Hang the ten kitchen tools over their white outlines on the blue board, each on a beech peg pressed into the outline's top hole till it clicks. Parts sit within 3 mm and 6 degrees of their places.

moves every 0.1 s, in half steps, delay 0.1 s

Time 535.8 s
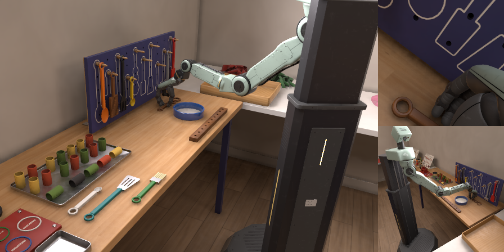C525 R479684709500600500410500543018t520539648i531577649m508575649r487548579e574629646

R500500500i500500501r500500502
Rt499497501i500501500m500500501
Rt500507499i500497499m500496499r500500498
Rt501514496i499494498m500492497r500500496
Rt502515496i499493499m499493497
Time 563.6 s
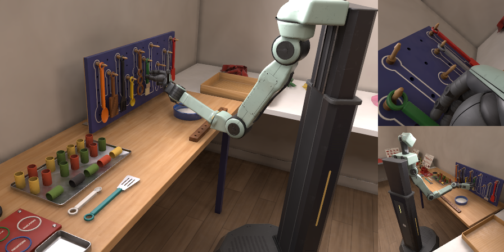C525 R458641702410502544544497590015t520538649i531573650m508572651r487552568e565663602

Rt500493500i500507500r500499506
Rt500496500r500499506
Rt500499500i500501500m500501500r500499506
Rr500499505
Rr500498505
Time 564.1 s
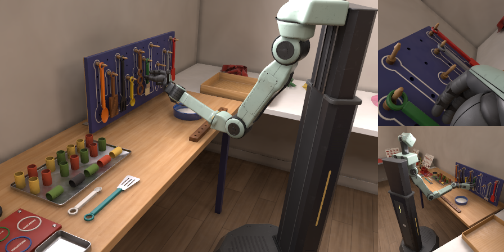C525 R458641702410502544544497590029t519532649i531580650m508580650r487550576e565663602

hold
hold
R516500491
R534500483
R551500469501500497500
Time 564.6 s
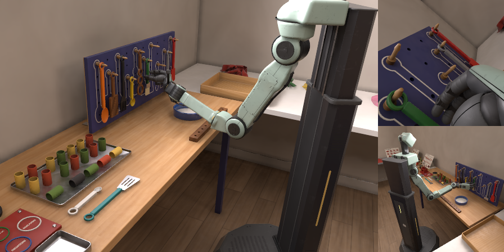C525 R460641700410503544544497590029t519532649i531579650m508580650r487548579e569664600

R555500454500498494500
R530506423502494487500
R501508395506490479500
R483512380507488475500
R476512376506486473500
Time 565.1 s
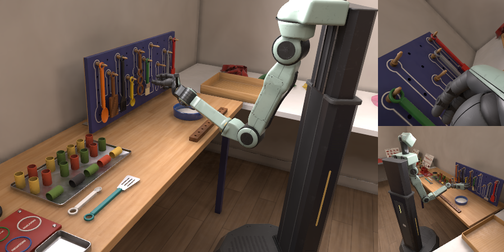C525 R468643680409513539538489592029t519532649i531579650m508580650r487548580e581669589

R473512374508484472500
R472514377508482472500
R472514377506480473500
R471512375506480473500
R471514375506480473500
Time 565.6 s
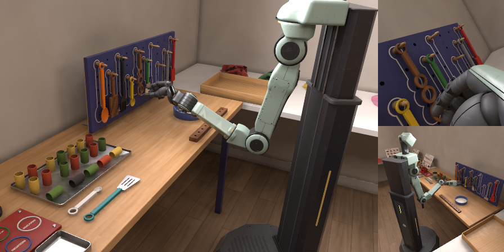C525 R461648646410535528520476595029t519532649i531579650m508580650r487548580e585671582

R471514375506478473500
R471514375506478473500
R471514375506478473500
R473514374508478472500
R475514374509476474500
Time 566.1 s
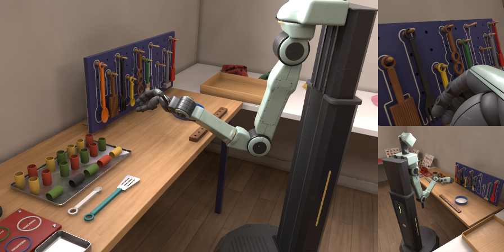C525 R453652612418555515496468595029t519532649i531579650m508580650r487548580e581670577

R475514374506476473500
R475512372506476473500
R476512371506476473500
R479512372506476473500
R481510372506476473500
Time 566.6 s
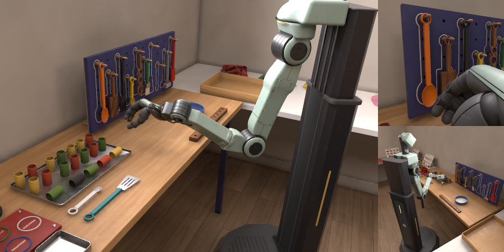C525 R447657577432573504468466589029t519532649i531579650m508580650r487548580e571667569

R481512372506476473500
R481512372506476473500
R483510373508476472500
R485510373508474472500
R487510372506474473500
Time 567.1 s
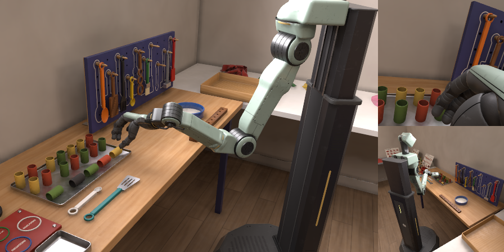C525 R443661542453588498442471576029t519532649i531579650m508580650r487548580e557660555

R488510374506476473500
R490510373507474470500
R491512371507474470500
R493512372506474473500
R496514380506474473500
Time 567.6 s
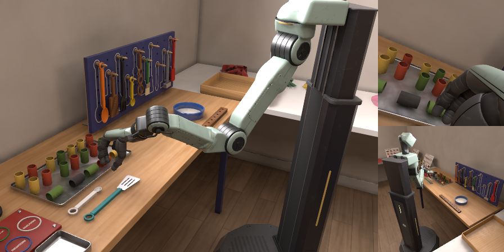C525 R441665506479598497420485558029t519532649i531579650m508580650r487548580e544645538

R498516392507476475500
R497518417504482480500
R497520444502486485500
R497524471500492492500
R498524492
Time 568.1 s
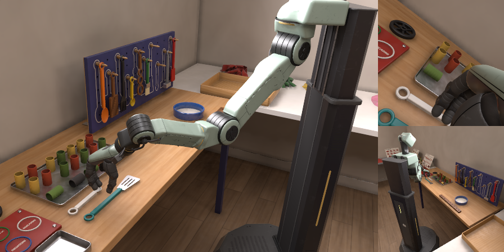C525 R441670483499600500410499543029t519532649i531579650m508580650r487548580e536630527

R498516501500500500500
hold
hold
hold
R499506504t500502500m500498500
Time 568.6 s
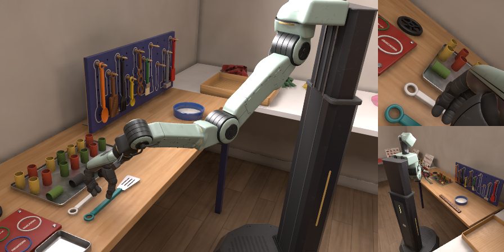C525 R441673483500600500409500542029t519532649i531579650m508580650r487548580e536631527

R499514509m500499500
R497524511t500506499i499498500m500497499r500500499
R497532511t500501500i500500501m500499500r500501500
R500536508t500501500i500501500
R502534506t500506498i500498499m500497499r500500499
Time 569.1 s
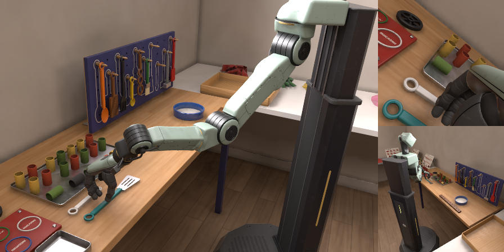C525 R440680485500600500409500542024t520536649i531579650m508578650r487549579e537633529

R501526502t500500501i500498500m500499500r500500501
R498516501t500502500i500498500m500499500r500499500
R500508500t500504499i500498499m500499499r500500498
Rt500498500i500499500m500501500r500500501
Rr500500501
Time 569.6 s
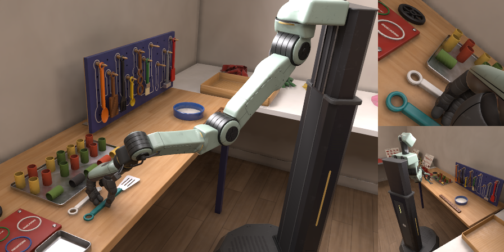C525 R441684485500600500409500542017t520539648i531576649m508576649r487548578e538634529

Rt500498501i500502501m500500501
Rt500502501i500498501m500496501
Ri500496500
R500502500t500504500i500494500m500495500
Rt500505500i500493500m500494500
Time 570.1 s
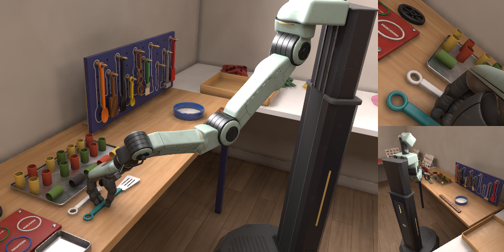C525 R441683485500600500409500542015t520540649i531573650m508573650r487548580e538634529

Rt500501500i500499500m500499500
Rt501508497i499497498m500497498r500500499
Rt501515495i499495497m499494496r500500496
Rt502520493i499492497m499492496
R500500500t502518494r500500496
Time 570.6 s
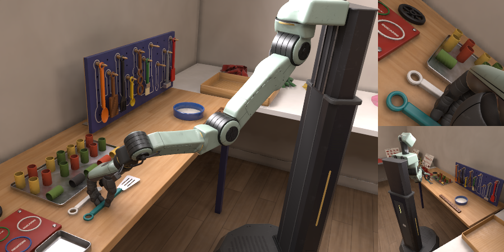C525 R441684485500600500409500542011t519541648i531571650m508571650r487548576e538634529

R501498502r500500497
Rr500500497
R498498501r500501497
hold
Rr500501497
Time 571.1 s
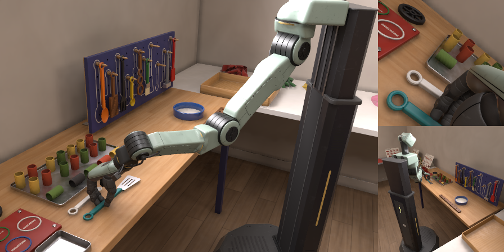C525 R440683486500600500409500542011t520542648i531572650m508571650r487549572e538634529

R500496500
R500482500r500501497
R501466502
R500460515497502503500
R500460534496504508500r500501499
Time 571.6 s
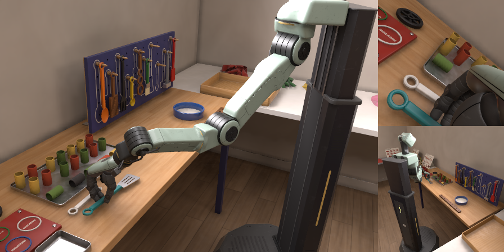C525 R440677487499600499410499543011t520542648i531572650m508572650r487550568e538635530

R495462564495508512500
R491462593493514517500
R490462614491518519500
R491462624492518521500
R492464628494520521500
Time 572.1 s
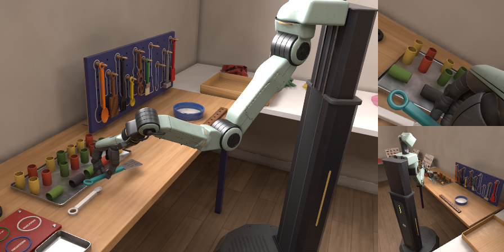C525 R438667512481598493417488554011t520542648i531572650m508572650r487551568e544648544

R494468630494520521500
R494468630494520521500
R496468627492520521500
R498466626492518521500
R500468628494518521500
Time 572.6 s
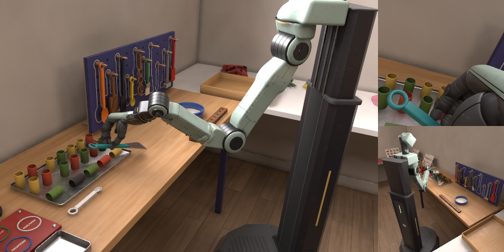C525 R436657547461591491432478569011t520542648i531572650m508572650r487551568e551658560

R504468627494520521500
R506468626493520523500
R506468626493520523500
R508470627493520523500
R510470627493520523500
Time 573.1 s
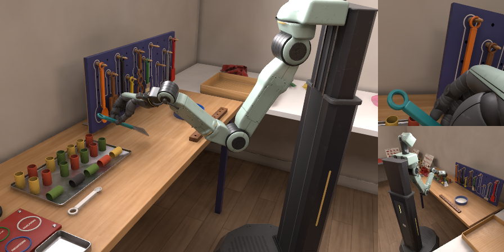C525 R437648582441580493451471582011t520542648i531572650m508572650r487551568e559663573

R514470626493520523500
R516470625493520523500
R520474624493520523500
R522474625491520524500
R526476624491522524500
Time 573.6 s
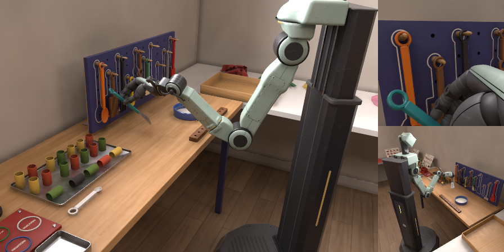C525 R442640617424565499473470592011t520542648i531572650m508572650r487551568e565665583

R531478625491522526500
R534480623491522526500
R541482619489520526500
R547484617489520526500
R554486617491522526500
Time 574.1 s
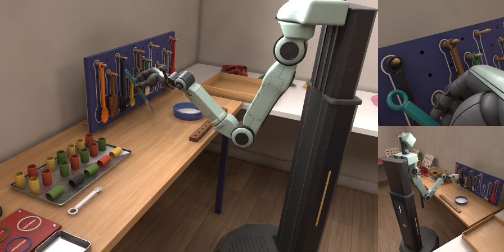C525 R452633651411545509498476597011t520542648i531572650m508572650r487551568e571667590

R557488614492524528500
R558490612492524528500
R557492614492524528500
R557492614492524528500
R557488614492522528500
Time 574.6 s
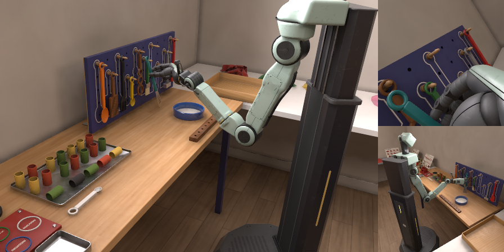C525 R468630684406522526523487596011t520542648i531572650m508572650r487551568e576667596

R554486611492522528500
R548484607494522527500
R533486592497518524500
R513488576498514520500t501516495i498491497m500491496
R492494547499510511500
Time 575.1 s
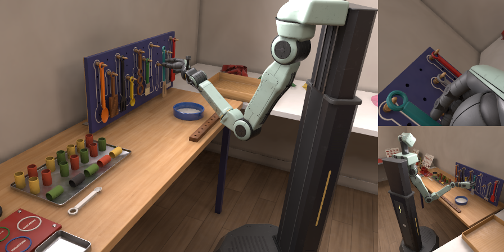C525 R479625711408501540540499592011t519542648i531572650m508572650r487551568e574665605

R477496522
R480498504
R491498499
hold
hold
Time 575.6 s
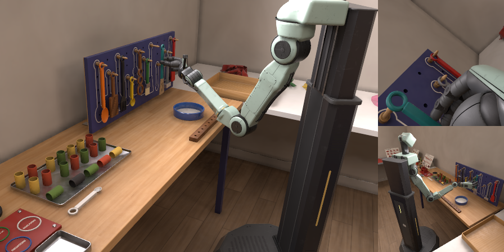C525 R476625714409500542542499591011t519542648i530571650m508571650r487551568e571663607

hold
hold
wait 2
R494500500498504501500
R487498500498506501500
R480498504
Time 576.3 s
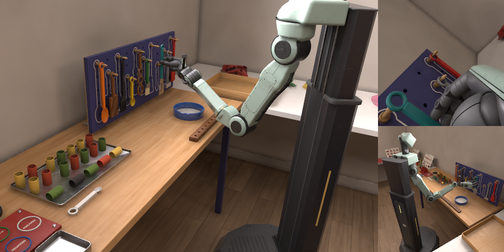C525 R474625714410500544544500590011t519542648i530571650m508571650r487551568e570663607

R474500510
R471500513
R469498514
R474498510
R479498507
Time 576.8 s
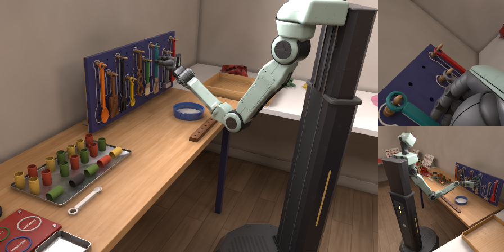C525 R467625718410500544544500590011t519542648i530571650m508571650r487551568e564659611

R490500503
hold
hold
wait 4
R503500501
hold
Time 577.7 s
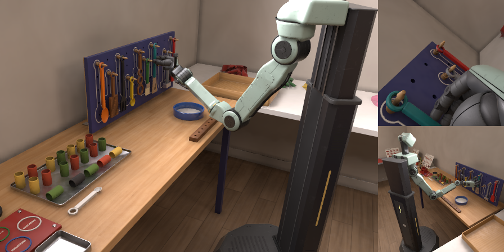C525 R466625718410500545545500590011t519542648i530571650m508571650r487551568e563659612

hold
R500498500
hold
R500500500
R499502498
R499504498
R499508498
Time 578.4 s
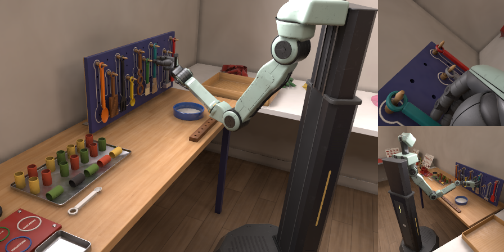C525 R466625718410500545545500590011t519542648i530571650m508571650r487551568e563659612

R500508500t501508498i499496499m500496498
Rt499500500i500499500m500499500
Rt500499500i500501500m500501500
hold
Rt500500499i500501500m500501500
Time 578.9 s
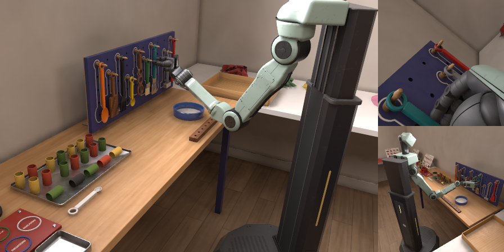C525 R466626718410500545545500590015t519539649i530573650m509573650r487551568e563659611

Rt500499500i500501500m500501500
Rt500495500i500505500m500506500r500500501
Rt500493500i500507500m500507500r500498506
Ri500505500r500499506
Rt500497500r500499507
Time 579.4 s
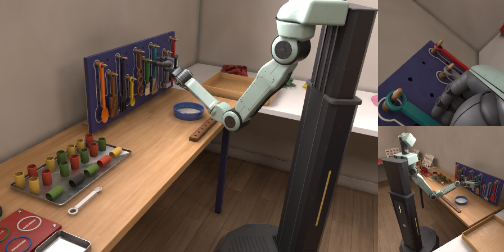C525 R466626718410500545545500590028t519533648i530579650m509580650r487550572e563659611

Rr500499506
Rm499500500r500499505
Rr500499503
hold
hold
R497498503502500499500
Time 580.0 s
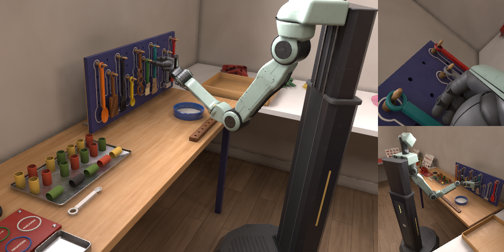C525 R466626718410500545545500590029t519532648i530579650m508580650r487548579e563659611

R495498506504500501500t500501500i500498500m500498500
Rt500505500i500495500m500494500
hold
R500498500t500504500i500495500m500494500
Rt500504500i500495500m500494500
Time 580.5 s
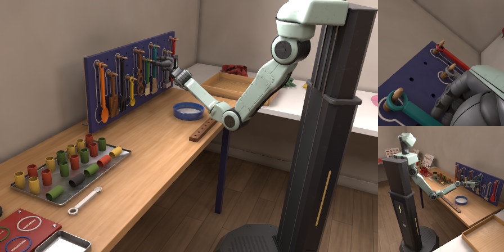C525 R465626719410499544545499590019t519537648i530574650m508574650r487548579e563659612

Ri500495500m500494500
Rt500504500i500495500m500494499
Rt500501500i500499500m500498499
Rt501507498i500497499m500497498r500500499
Rt501514496i499494498m500494497r500500497
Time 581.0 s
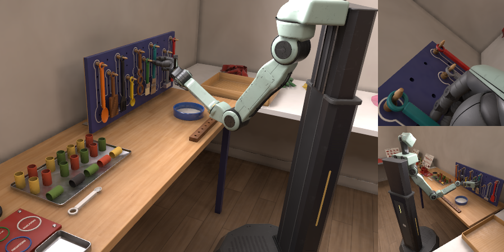C525 R465626719410499545545499590013t519538649i531570650m508570650r487548579e563659612

Rt502519494i498492497m500491496r500500496
hold
Ri499491497m499490496r500500497
R500496500i499491497r500500497
R500494500r500500497
R500492500t502518494r500501497
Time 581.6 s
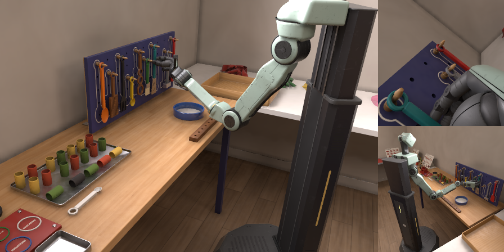C525 R465626719410499545545499590011t520539648i531569650m508569650r487548573e563659612

R500492500
Rr500501497
hold
hold
R502500499501502497500r500501498
